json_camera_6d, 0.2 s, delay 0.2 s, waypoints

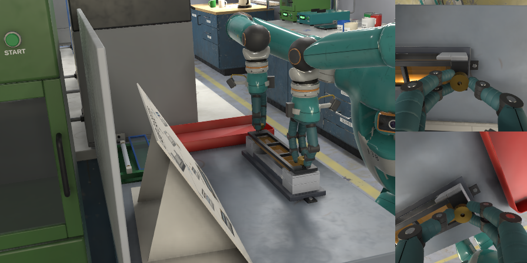R 167 -22 1353, 6 95 31, 19 -32 93, 18, tips 0 -17 144, 12 16 146, -12 18 146. L 240 60 1103, 6 95 31, 21 29 -93, 17, tips 0 17 145, 12 -17 146, -12 -17 146. Base. Camera 1334, -6 -95 -32
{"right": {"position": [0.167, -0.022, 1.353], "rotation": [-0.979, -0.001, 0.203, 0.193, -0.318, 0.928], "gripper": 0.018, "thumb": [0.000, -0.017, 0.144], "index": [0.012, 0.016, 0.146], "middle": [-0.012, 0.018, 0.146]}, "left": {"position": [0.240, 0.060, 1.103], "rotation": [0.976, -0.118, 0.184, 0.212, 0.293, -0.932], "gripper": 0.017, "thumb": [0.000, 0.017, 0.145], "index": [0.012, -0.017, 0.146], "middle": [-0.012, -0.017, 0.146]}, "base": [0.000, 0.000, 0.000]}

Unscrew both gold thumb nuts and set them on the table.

{"right": {"position": [0.168, -0.022, 1.352], "rotation": [-0.995, 0.038, 0.089, 0.072, -0.316, 0.946], "gripper": 0.003, "thumb": [0.000, -0.009, 0.142], "index": [0.012, 0.011, 0.144], "middle": [-0.012, 0.010, 0.144]}, "left": {"position": [0.241, 0.058, 1.103], "rotation": [0.945, -0.151, 0.289, 0.321, 0.277, -0.906], "gripper": 0.003, "thumb": [0.000, 0.002, 0.139], "index": [0.012, -0.006, 0.142], "middle": [-0.012, -0.007, 0.143]}, "base": [0.000, 0.000, 0.000]}
